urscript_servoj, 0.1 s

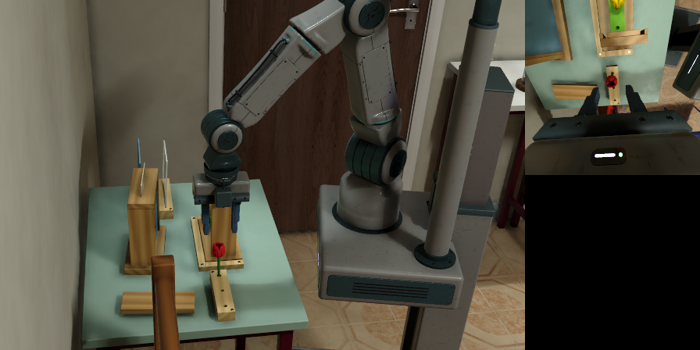R joints -53 13 -24 125 7 43 100, 388 196 152, 0 -1 -100, -97 -24 0, 48. Torso joints 495. Camera 264 1414 993, 3 -86 -50, -100 -6 5
servoj([-0.9201, 0.2333, -0.4205, 2.1863, 0.1291, 0.7494, 1.7411])
rq_move(144)
set_torso([0.495])

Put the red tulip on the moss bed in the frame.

servoj([-0.9103, 0.2491, -0.4143, 2.1997, 0.1455, 0.7180, 1.7243])
